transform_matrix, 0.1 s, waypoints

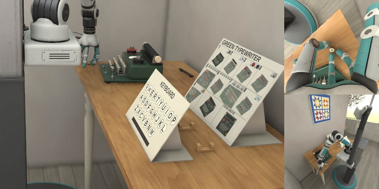R 278 452 15, 0 0 -100, 100 -3 0, 28, tips 0 -22 146, 108 -35 133, 13 18 146, -13 17 146, -108 -35 133. Base. Camera -42 -1616 580, 27 91 -33, 96 -26 7
matrix: 0.030 1.000 -0.001 0.278 1.000 -0.030 0.000 0.452 0.000 0.000 -1.000 0.015; gripper: 0.028; thumb: 0.000 -0.022 0.146; index: 0.108 -0.035 0.133; middle: 0.013 0.018 0.146; ring: -0.013 0.017 0.146; little: -0.108 -0.035 0.133
base: 0.000 0.000 0.000

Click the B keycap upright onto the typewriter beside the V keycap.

matrix: 0.032 0.999 -0.001 0.278 0.999 -0.032 -0.001 0.451 -0.001 -0.001 -1.000 0.014; gripper: 0.020; thumb: 0.000 -0.018 0.145; index: 0.105 -0.035 0.135; middle: 0.011 0.015 0.145; ring: -0.011 0.014 0.145; little: -0.109 -0.036 0.133
